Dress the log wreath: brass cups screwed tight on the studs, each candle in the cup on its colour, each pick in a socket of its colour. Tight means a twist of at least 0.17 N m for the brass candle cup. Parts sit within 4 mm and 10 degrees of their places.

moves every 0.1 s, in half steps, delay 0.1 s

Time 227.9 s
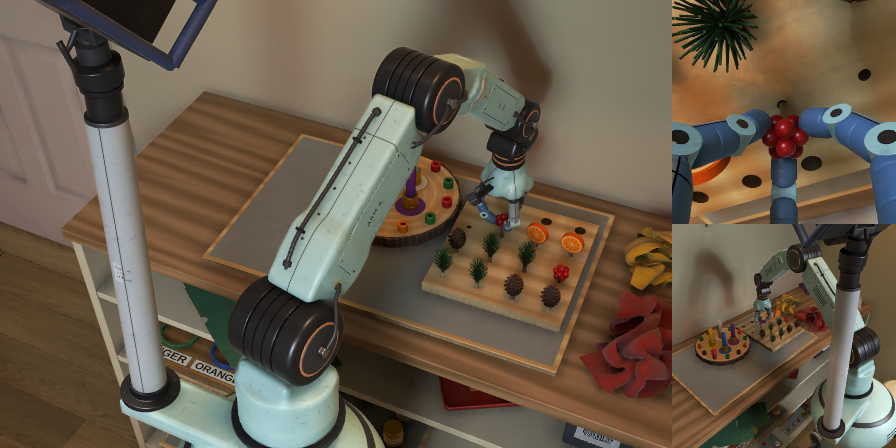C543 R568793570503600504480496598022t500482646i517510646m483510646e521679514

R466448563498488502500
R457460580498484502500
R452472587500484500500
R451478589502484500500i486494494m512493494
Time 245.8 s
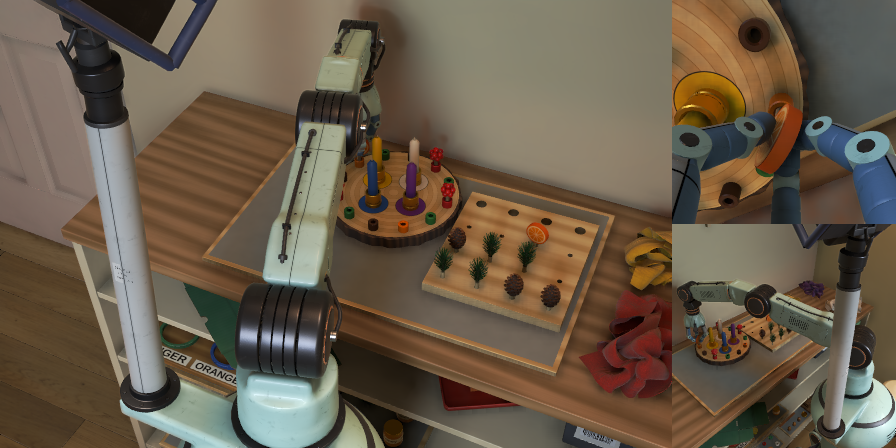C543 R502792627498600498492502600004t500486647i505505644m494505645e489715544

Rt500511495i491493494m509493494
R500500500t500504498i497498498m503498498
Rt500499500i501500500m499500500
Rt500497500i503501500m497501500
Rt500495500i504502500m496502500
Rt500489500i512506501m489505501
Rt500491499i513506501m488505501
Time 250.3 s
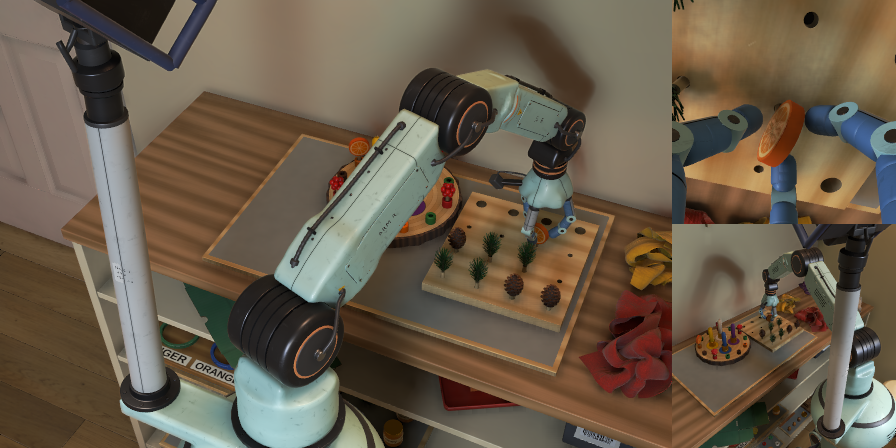C543 R585797563500600500562500578032t500476647i520512646m479512646e531688512

R498500500500506500500t500506499i496497500m504498500
Rt500506500i496498500m504498500
R500500500500502500500t500505500i496498500m504498500
Rt500505500i496498500m504498500
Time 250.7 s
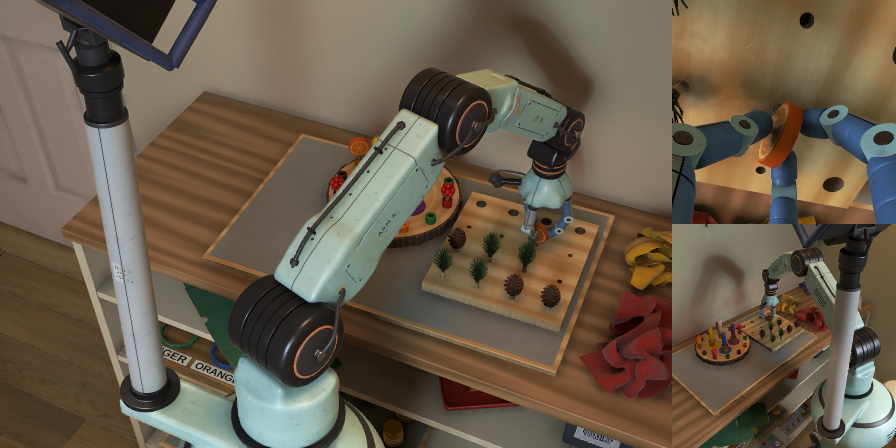C543 R584797563500600500564500576019t500484647i516509647m484509647e531688512

Rt500506500i495497500m504497500
Rt500500499i500499500m504497500
Rm505497499
R500498502i501500499m505496499
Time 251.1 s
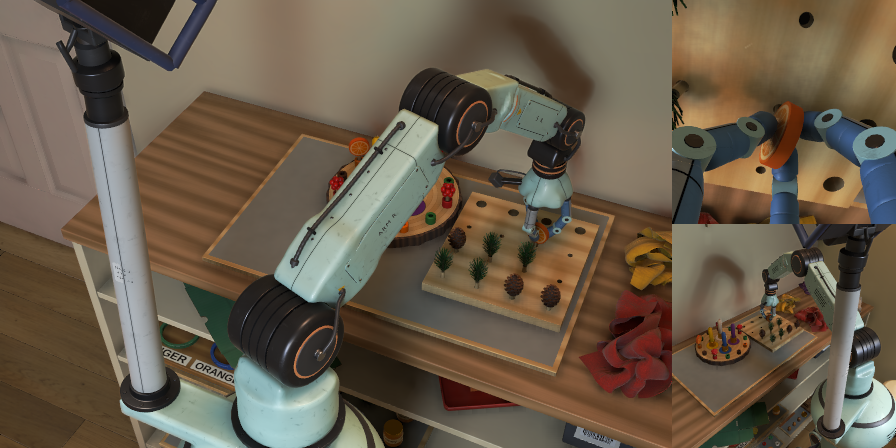C543 R585797563500600500565500576014t500486647i513508647m487508647e531688512

R500480502t500502499i498499499m501499499
R496462501t500508497i492495496m505496496
R477452502500496500500t500512495i487492493m510493493
R454450509500492500500t500514493i485490491m514490491
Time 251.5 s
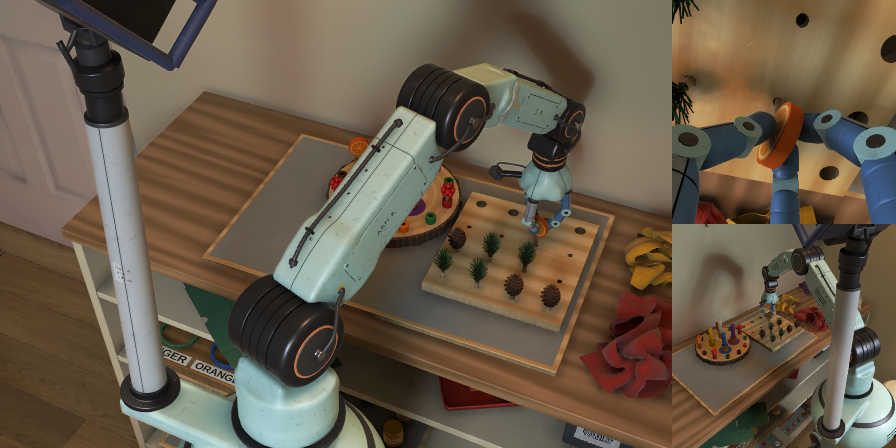C543 R584791564500600500564500576009t500486646i510507645m491507646e530686512

R429460515498486500500t500514493i490491494m511490493
R410474518498482500500i493491495m508490494
R404482519500480500500i494491495
R402484519500478500500
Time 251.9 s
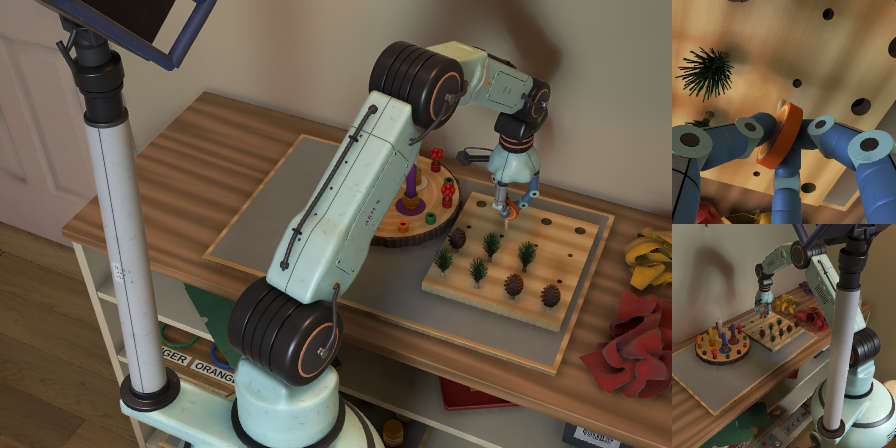C543 R567784567500600500555500583005t500486646i506506644m494506644e521676511

R402486519500478502500
R402488521500478502500t500513493i490492492m511491492
R402490521500476500500
R402492519500476500500
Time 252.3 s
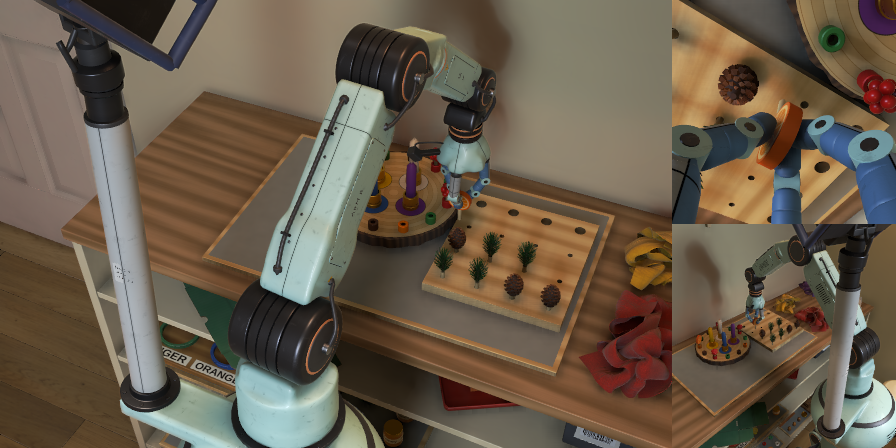C543 R548781571500600500542500591005t500486646i506506644m494506644e509668511

R404498519500478502500
R410504518500478502500
R437516512500484502500
R464522508500492502500
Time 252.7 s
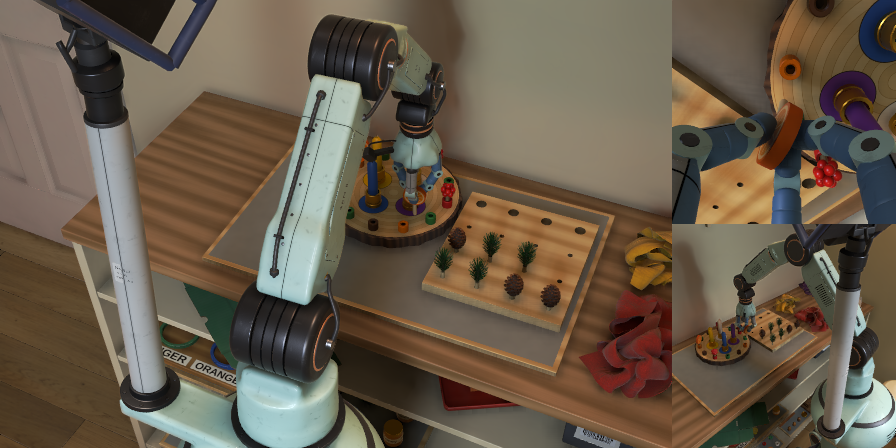C543 R525781575500600500524500597004t500486646i506506644m494506644e500664512

R485516504
hold
hold
hold
R500508500504498501500
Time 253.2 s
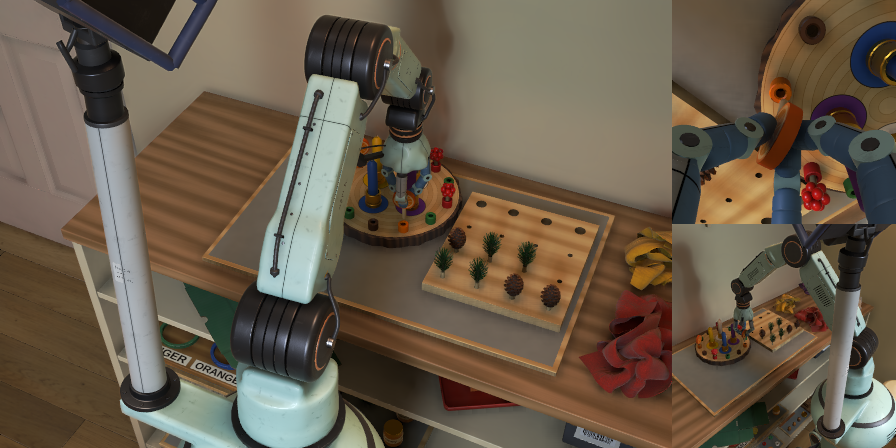C543 R522783576500600500522500598004t500486646i506506644m494506644e498665514

R498516500508498501500
R498518498506500501500
R500518498
R500520498
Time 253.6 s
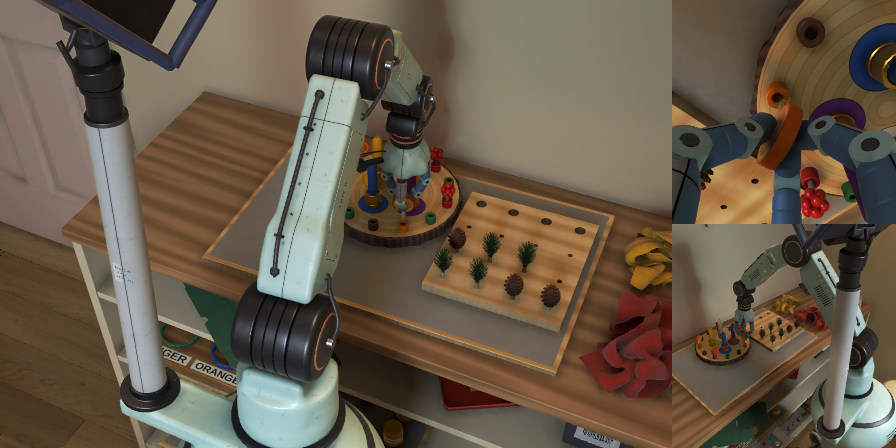C543 R522786576499600503521497598004t500486646i506506644m494506644e499665513

R500522498i491492494
R500522500m510491493
R500522500
R500516500
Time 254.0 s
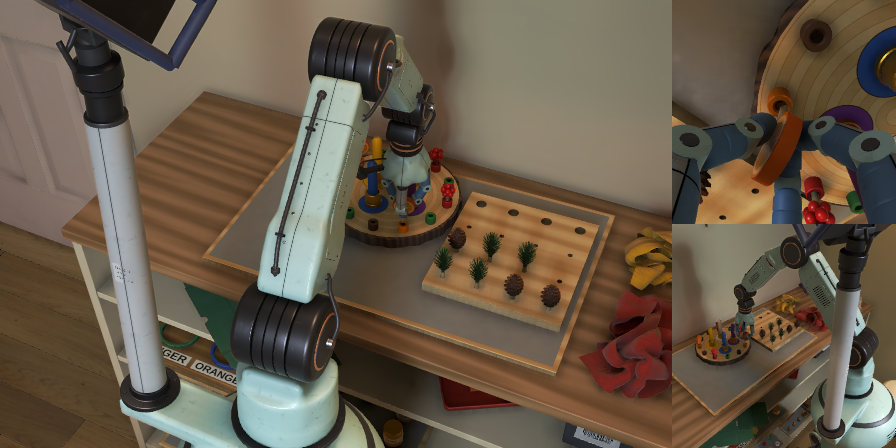C543 R522790575499600504521497598004t500487646i506506643m495506644e499667515

hold
Rt500512494
hold
R500498500t500508497i496497498m505494497
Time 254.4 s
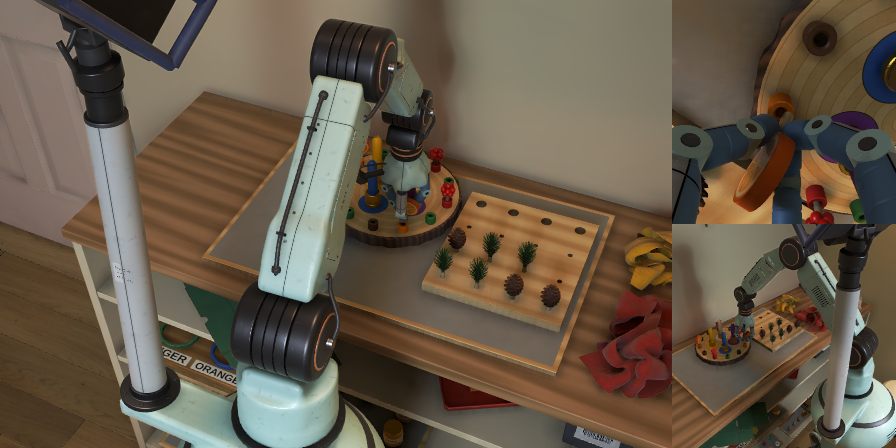C543 R522792575499600503521497598001t500488646i505504643m495506644e500668516

R500496500498500498500
R498494502497498495500m505494496
R496494501491496491500t500508496i495497497
R496498501486494486500
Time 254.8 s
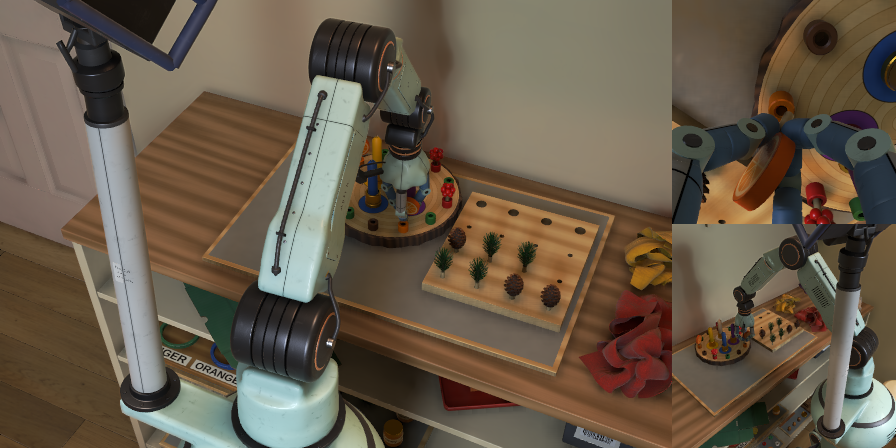C543 R522792575501600502521498598002t500488646i506503643m495506644e499668516

R495502503480492483500
R493502503479492480500
R493504503481492479500
R496504501483492481500
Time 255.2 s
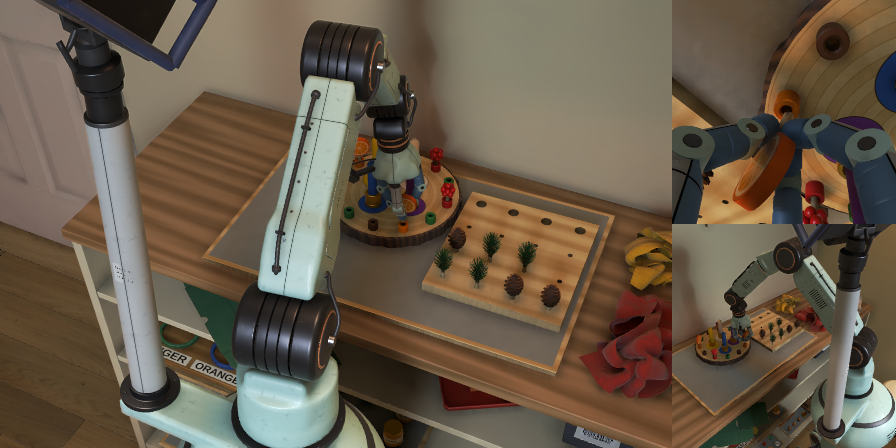C543 R521791575513599490516508598002t500488646i506503643m495506644e495671520

R498502502490496488500
hold
hold
hold
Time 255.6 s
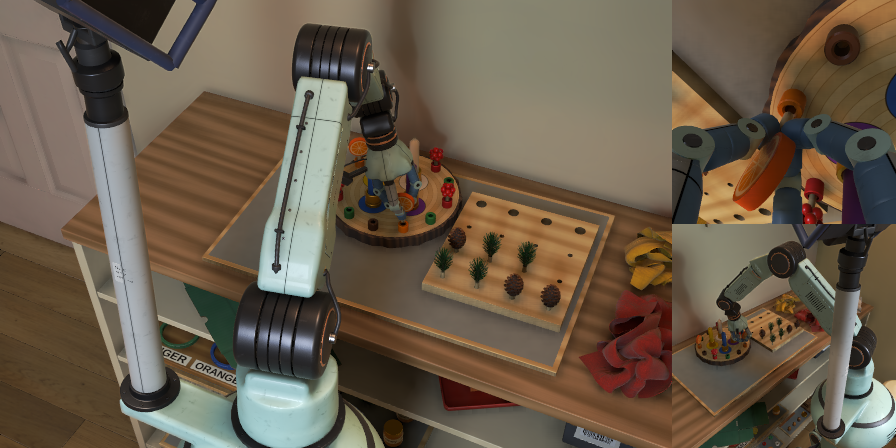C543 R521792576523596482513515598002t500488646i506503643m495506644e492673523

hold
hold
R500508500
R500516500
R500520500
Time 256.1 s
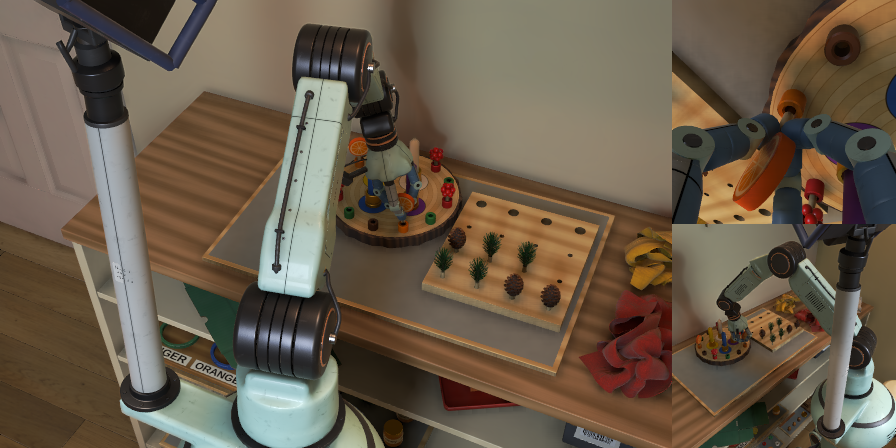C543 R521792576523596483513515598002t500488646i506503643m495506644e492674524

R500518500
R500518500
R500518500
R500512500
